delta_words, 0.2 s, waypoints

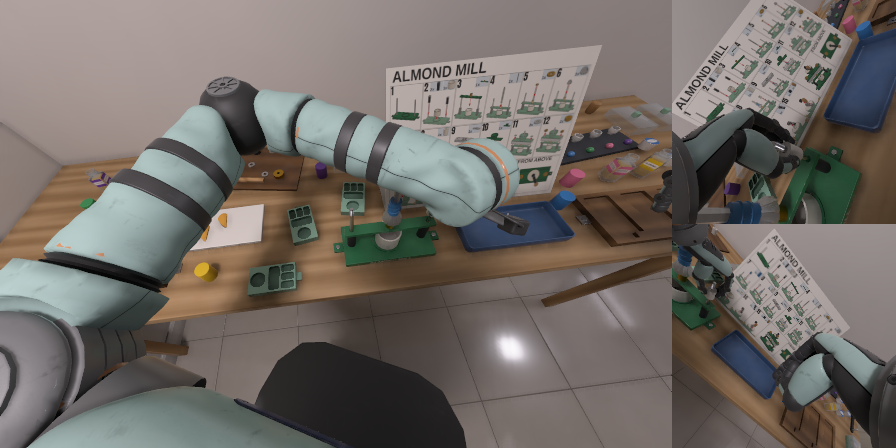R 385 238 166, 0 100 -2, -11 2 99, 0, tips 18 37 68, 14 41 104, 5 37 62. L 166 352 259, 1 100 5, -32 5 -95, 13, tips 12 -27 104, 20 -53 105, 6 -52 105. Base. Head 17 46. Camera 469, -5 84 55, 100 6 0

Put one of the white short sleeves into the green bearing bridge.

R right 0 tipleft 1t500501500i500501501m500500500 L down 23 cw 1 tipright 1 close 13t501492498i499504499m499505498 B500499499
